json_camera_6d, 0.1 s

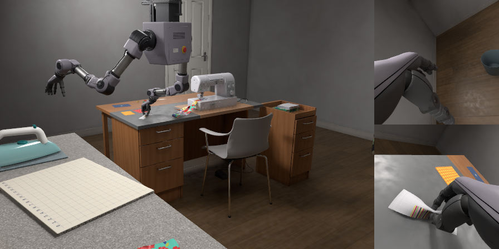R -342 -82 2851, 0 96 27, -87 -14 48, 0, tips 16 37 122, 21 53 123, 5 44 65, -12 41 58, -27 38 53. L -851 -203 2257, 0 96 27, 82 16 -55, 96, tips 15 12 123, 26 -105 124, 5 -106 125, -16 -106 122, -40 -102 103. Base. Camera 721, 0 -96 -27
{"right": {"position": [-0.342, -0.082, 2.851], "rotation": [-0.502, 0.233, -0.833, -0.865, -0.140, 0.482], "gripper": 0.000, "thumb": [0.016, 0.037, 0.122], "index": [0.021, 0.053, 0.123], "middle": [0.005, 0.044, 0.065], "ring": [-0.012, 0.041, 0.058], "little": [-0.027, 0.038, 0.053]}, "left": {"position": [-0.851, -0.203, 2.257], "rotation": [0.571, -0.223, 0.790, 0.821, 0.160, -0.548], "gripper": 0.096, "thumb": [0.015, 0.012, 0.123], "index": [0.026, -0.105, 0.124], "middle": [0.005, -0.106, 0.125], "ring": [-0.016, -0.106, 0.122], "little": [-0.040, -0.102, 0.103]}, "base": [0.000, 0.000, 0.000]}

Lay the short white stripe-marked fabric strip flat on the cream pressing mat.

{"right": {"position": [-0.341, -0.105, 2.844], "rotation": [-0.501, 0.233, -0.833, -0.865, -0.139, 0.482], "gripper": 0.000, "thumb": [0.016, 0.040, 0.121], "index": [0.021, 0.050, 0.122], "middle": [0.005, 0.045, 0.063], "ring": [-0.011, 0.041, 0.056], "little": [-0.027, 0.039, 0.052]}, "left": {"position": [-0.851, -0.203, 2.258], "rotation": [0.571, -0.223, 0.790, 0.821, 0.159, -0.548], "gripper": 0.096, "thumb": [0.015, 0.012, 0.123], "index": [0.026, -0.105, 0.124], "middle": [0.005, -0.106, 0.125], "ring": [-0.016, -0.106, 0.122], "little": [-0.040, -0.102, 0.103]}, "base": [0.000, 0.000, 0.000]}
